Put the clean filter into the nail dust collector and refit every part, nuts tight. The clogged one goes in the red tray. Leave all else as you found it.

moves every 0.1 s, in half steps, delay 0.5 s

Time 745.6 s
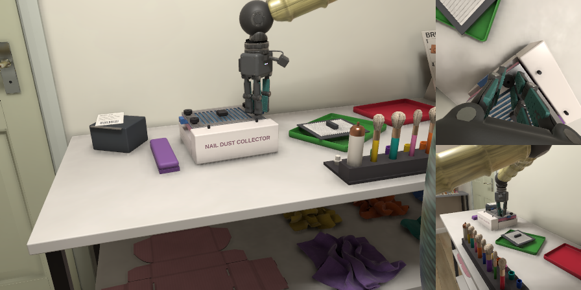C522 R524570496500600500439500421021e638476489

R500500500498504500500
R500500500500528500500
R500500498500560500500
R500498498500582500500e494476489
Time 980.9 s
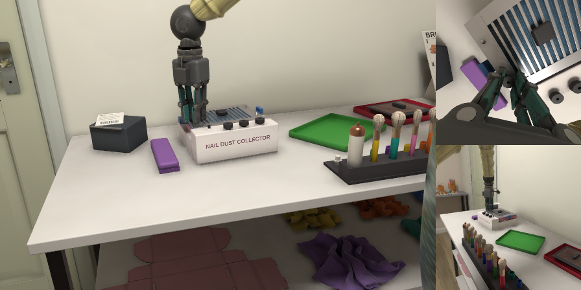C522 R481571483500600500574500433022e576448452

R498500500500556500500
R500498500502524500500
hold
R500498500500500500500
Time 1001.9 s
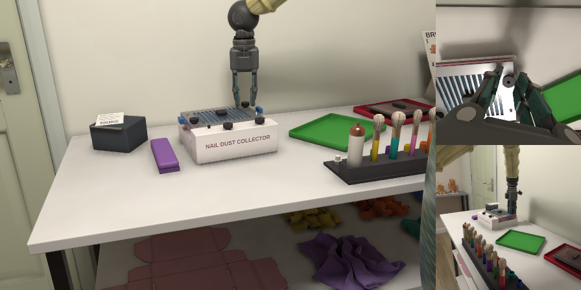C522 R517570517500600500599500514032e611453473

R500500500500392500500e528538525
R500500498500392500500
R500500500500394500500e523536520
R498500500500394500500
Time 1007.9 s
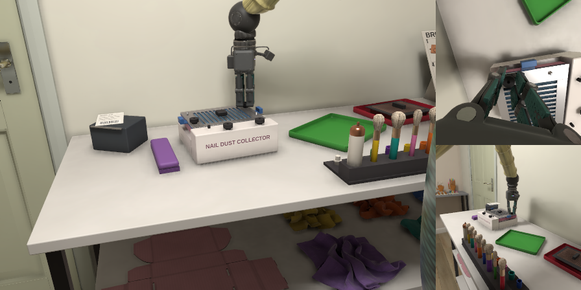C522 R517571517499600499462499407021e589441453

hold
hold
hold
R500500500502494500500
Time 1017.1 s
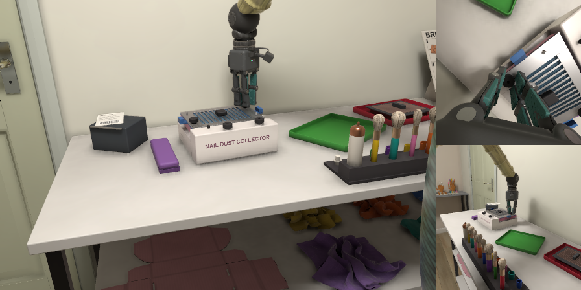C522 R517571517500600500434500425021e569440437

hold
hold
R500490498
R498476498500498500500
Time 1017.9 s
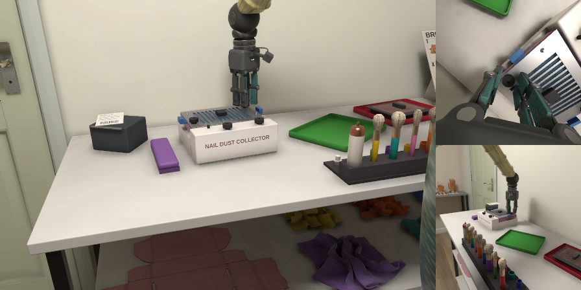C522 R517570517500600500433500426032e569440436

R484498444500412498500
R482500444498410500500
R482500442498408500500
R484500442498408500500e541488520
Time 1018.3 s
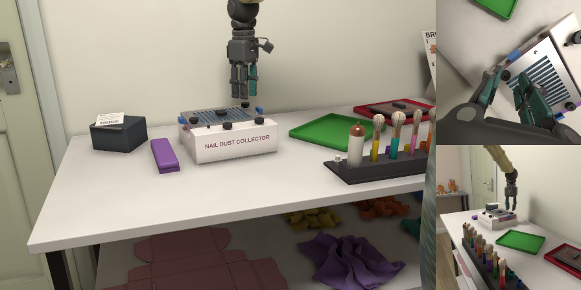C522 R516563513500600500450500414040e573435434

R482500442500408500500e541492523
R482500442500408500500e538496525
R482500442498410500500
R482500444498410500500
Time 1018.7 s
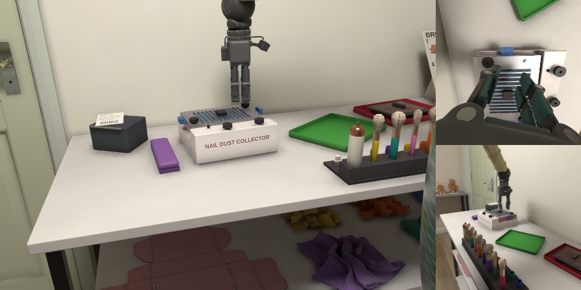C522 R512563500500600500517500401040e581431436

R482500442498408500500
R482500442498408500500e529510532
R484502442498412500500e526516535
R485506449498418500500e519518532
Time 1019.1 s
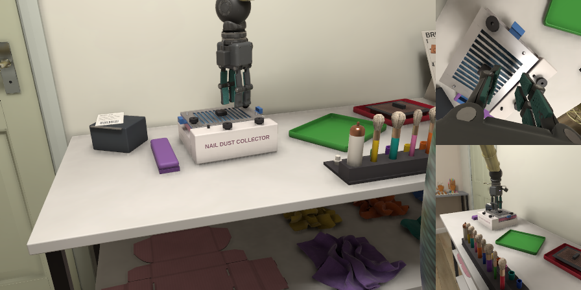C522 R508563488500600501577500436040e589430441

R490512466500442500500e508516522
R493514481500470500500
R497510491
hold
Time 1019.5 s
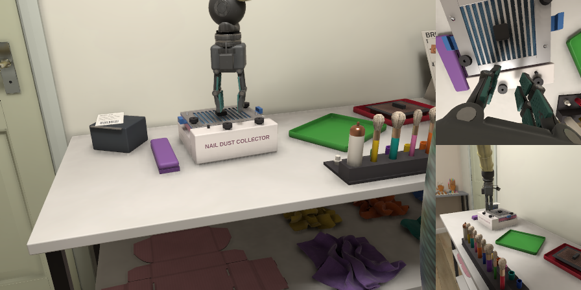C522 R504563475500600500600500500040e594431447

hold
R500498500500500500500
hold
hold
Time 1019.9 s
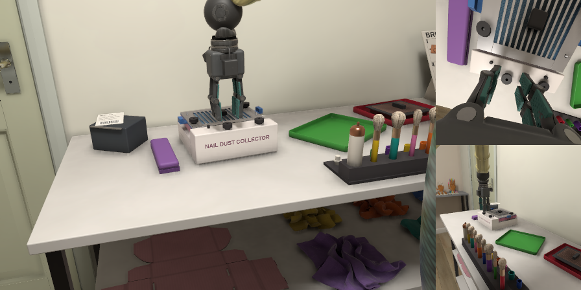C522 R503565470500600500596500529040e595434450

R499510494500500500490
R500518490
R499522492
R499520496
R500514498
hold
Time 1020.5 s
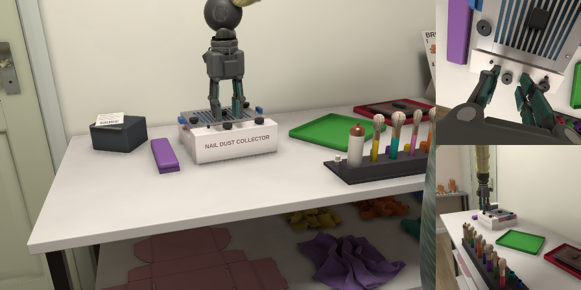C522 R503565470500600500596500529040e594434450

hold
R500498498500500500488
hold
hold
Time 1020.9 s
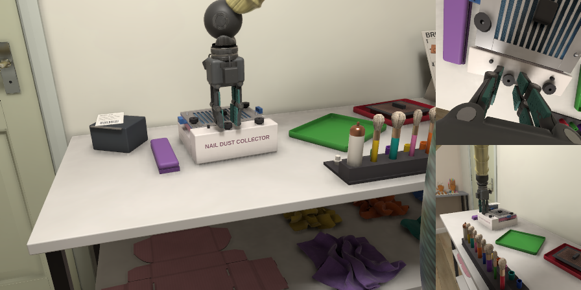C522 R502570468500600500596500529030e592435450

hold
hold
hold
R500486500
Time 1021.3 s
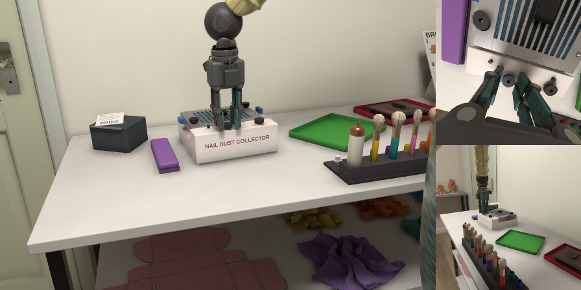C522 R503570468500600500596500529026e592435450

R500474500500498500500
R495466505500486500500
R490468512500470500500e524508525
R482482523500442500500e526532547
R474494534498416500500
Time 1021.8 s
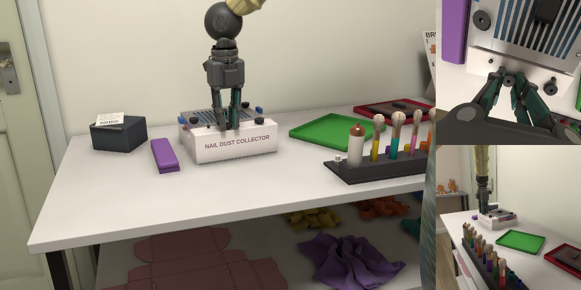C522 R503568468500600500596500529022e593435450

R471502537498404500500
R469502537500402500500e512564559
R469500535500402502500e509564554
R469500537500402502500e504562547
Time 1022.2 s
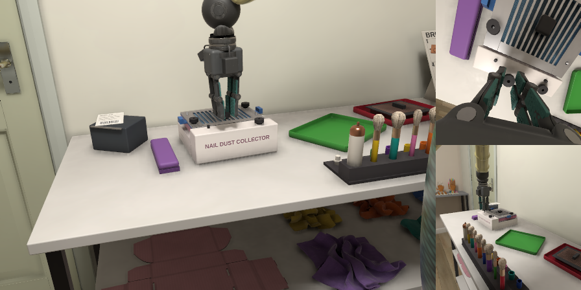C522 R500563471500600501585500552022e597437454

R469502537502400500500e501560541
R469502537502400500500e496560536
R471500537500402500500e495556530
R471500536500402502500e492554525
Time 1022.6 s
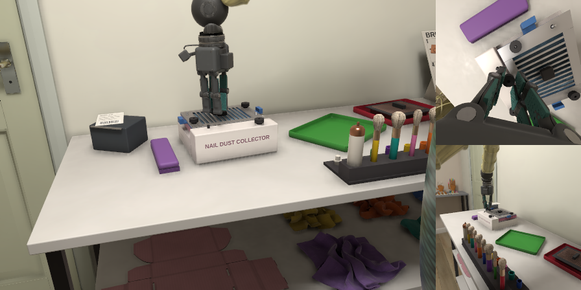C522 R494563479500600500528500596022e600451468

R471502536500404502500e488552522
R471500536500406500500e485550518
R469500535502406500500e481550515
R470502533502406502500
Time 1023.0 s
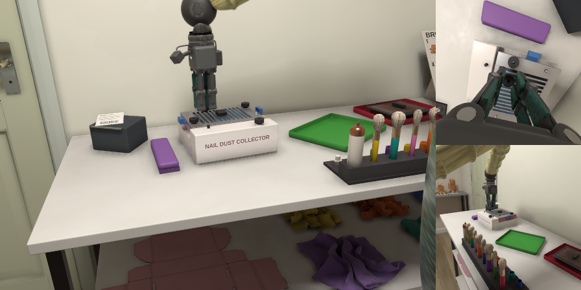C522 R487563488501600500454500589022e599464476

R472504534500406502500
R474506534500408500500e477544506
R479512525502434500500e483536505
R490518512502466500500
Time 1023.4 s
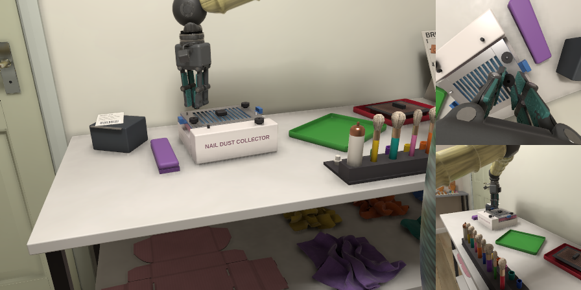C522 R481563496500600500407500536022e596476480

R497512504502486500500
R498506500
hold
R500500498
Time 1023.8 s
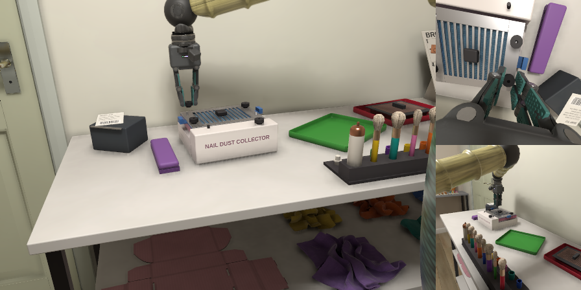C522 R475565503500600500403500474022e591485481

hold
hold
hold
R500504500
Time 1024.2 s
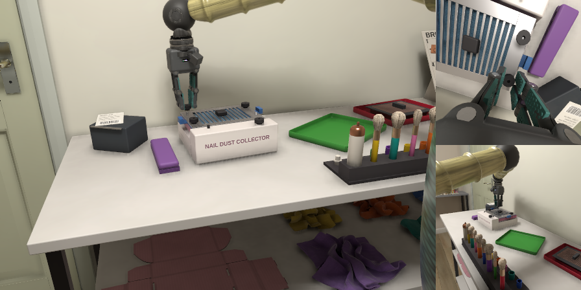C522 R474566504500600500405500468022e590486481

R500508500
R500510500
R500510500
R500510500
R500510498
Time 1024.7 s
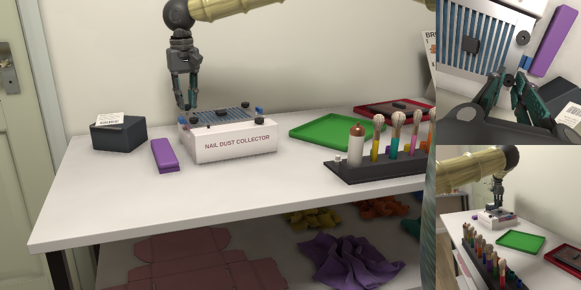C522 R474566504500600500405500468022e590486481

R500510498
hold
hold
R500506500498528500500
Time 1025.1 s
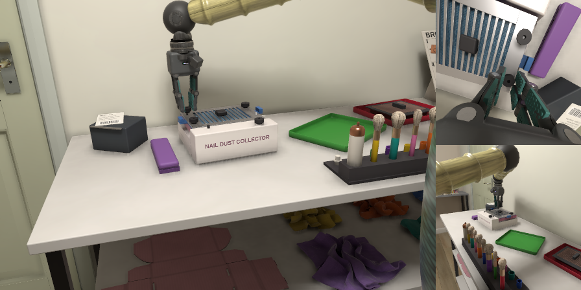C522 R474568504500600501405500468022e590487482

R500504500498560500500e497492495
R500498500500582500500
R500496498502594500500e496476489
R498496498502600500500
